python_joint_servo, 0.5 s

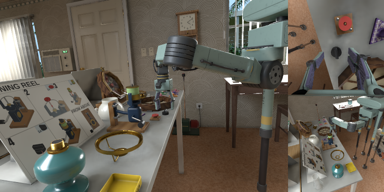R joints -26 107 88 117 74 85 -155, 582 -240 44, 0 0 -100, 90 -44 0, 70. Torso joints 591. Camera 653 715 306, 4 -98 -20, -100 -2 -8
arm.servo_j([-0.452, 1.861, 1.529, 2.038, 1.292, 1.481, -2.699])
arm.gripper.move(0.070)
torso.move(0.591)

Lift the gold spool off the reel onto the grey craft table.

arm.servo_j([-0.510, 1.948, 1.278, 1.872, 1.114, 1.717, -2.293])
